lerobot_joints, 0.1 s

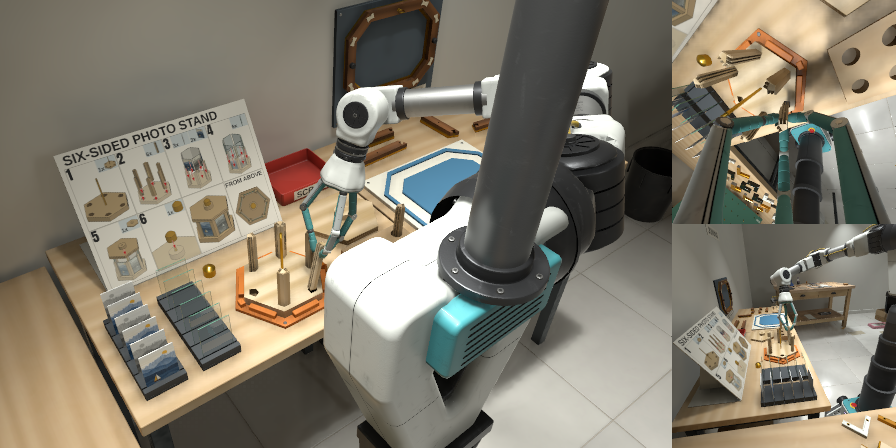R joints 71 63 -89 95 -83 66 -1, 480 -227 121, -3 32 -95, -88 -45 -13, 12, tips 0 -13 199, 11 6 199, -10 6 199. Torso joints 458. Camera -220 324 937, 59 -49 -64, -62 -78 3
{"j1.pos": 70.8, "j2.pos": 63.1, "j3.pos": -89.1, "j4.pos": 94.8, "j5.pos": -82.6, "j6.pos": 66.5, "j7.pos": -1.2, "grip.pos": 7, "thumb_x.pos": 0.0, "thumb_y.pos": -12.9, "thumb_z.pos": 199.2, "index_x.pos": 11.0, "index_y.pos": 5.8, "index_z.pos": 198.6, "middle_x.pos": -9.9, "middle_y.pos": 5.8, "middle_z.pos": 199.0, "t1.pos": 458.1}

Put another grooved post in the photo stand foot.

{"j1.pos": 70.3, "j2.pos": 63.4, "j3.pos": -89.1, "j4.pos": 94.8, "j5.pos": -82.7, "j6.pos": 66.0, "j7.pos": -1.7, "grip.pos": 0, "thumb_x.pos": 0.0, "thumb_y.pos": -4.5, "thumb_z.pos": 196.6, "index_x.pos": 5.0, "index_y.pos": 0.0, "index_z.pos": 195.9, "middle_x.pos": -3.0, "middle_y.pos": -3.0, "middle_z.pos": 195.2, "t1.pos": 458.1}
